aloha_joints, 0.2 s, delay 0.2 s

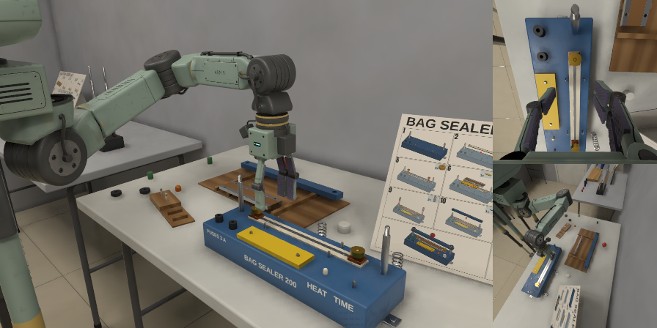R joints -18 108 81 113 -109 -91 -6, 556 -288 129, 0 0 -100, 100 -1 0, 66. Torso joints 604. Base. Camera 17 -796 462, 64 69 -33, 73 -69 -4
[-0.319, 1.876, 1.415, 1.971, -1.911, -1.587, -0.102, 0.55, 0.604, 0.000, 0.000, 0.000]

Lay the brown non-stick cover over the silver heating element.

[-0.508, 1.837, 1.403, 1.929, -1.878, -1.626, 0.134, 0.64, 0.604, 0.000, 0.000, 0.000]
